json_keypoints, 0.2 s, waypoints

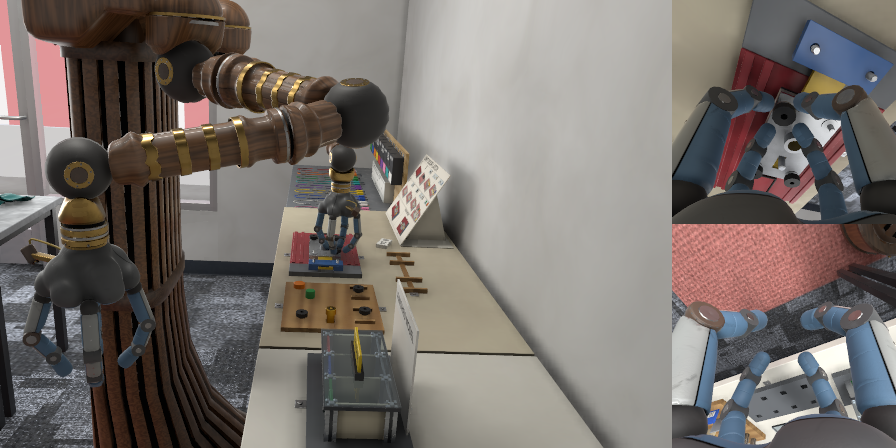R 48 -721 199, 0 0 -100, 94 34 0, 60, tips 0 -40 179, 40 0 179, 0 40 179, -40 0 179. L 440 228 61, -1 0 -100, -36 -93 0, 38, tips 0 29 179, 29 0 179, 0 -29 179, -28 0 178. Base. Camera 349 -1459 644, 5 96 -29, 100 -3 5
{"right": {"points": [47.4, -720.7, 318.7, 10.2, -734.3, 198.6, 85.2, -706.9, 198.8], "thumb": [0.0, -39.8, 178.7], "index": [39.6, 0.0, 178.8], "middle": [0.0, 39.6, 178.7], "ring": [-39.7, 0.0, 178.8]}, "left": {"points": [440.4, 227.5, 180.7, 429.0, 200.7, 60.7, 450.2, 255.1, 60.7], "thumb": [0.0, 28.8, 179.1], "index": [28.6, -0.3, 178.8], "middle": [-0.4, -29.2, 179.1], "ring": [-28.5, 0.5, 178.4]}, "base": [0.0, 0.0, 0.000]}

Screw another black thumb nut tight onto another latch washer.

{"right": {"points": [47.7, -720.5, 318.5, 10.0, -734.4, 198.5, 85.7, -706.7, 198.6], "thumb": [0.0, -39.4, 179.0], "index": [39.6, 0.0, 179.4], "middle": [0.0, 39.6, 179.4], "ring": [-39.6, 0.0, 179.4]}, "left": {"points": [440.7, 227.4, 180.2, 442.5, 198.8, 60.1, 437.8, 256.4, 60.3], "index": [27.9, -0.3, 177.9], "middle": [-0.5, -28.3, 178.2], "ring": [-28.6, 0.5, 178.4]}, "base": [0.0, 0.4, 0.000]}
